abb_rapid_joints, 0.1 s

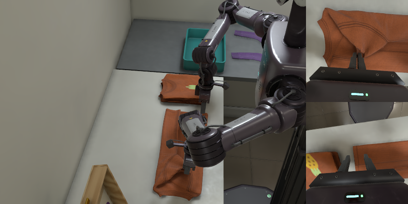R joints 73 56 -99 125 -76 -22 158, 329 -192 61, 1 0 -100, 1 100 0, 43. L joints 89 42 -123 118 -58 -22 -18, 368 161 32, 10 0 -99, 0 -100 0, 3. Torso joints 769. Base. Camera 328 1131 1245, 13 -74 -66, -99 -17 -1
T_ROB_R: MoveAbsJ [72.6,55.6,-98.7,124.9,-75.6,-22.1,157.7], vmax, fine, tool0;
T_ROB_R: g_MoveTo 43.0;
T_ROB_L: MoveAbsJ [89.2,41.6,-123.0,118.2,-57.9,-21.5,-18.2], vmax, fine, tool0;
T_ROB_L: g_MoveTo 3.3;
Set_torso [769.2];
Set_base [0.0,0.0,0.0];

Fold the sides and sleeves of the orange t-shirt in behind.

T_ROB_L: MoveAbsJ [88.8,42.6,-123.8,120.6,-56.9,-25.3,-17.6], vmax, fine, tool0;
T_ROB_L: g_MoveTo 5.8;
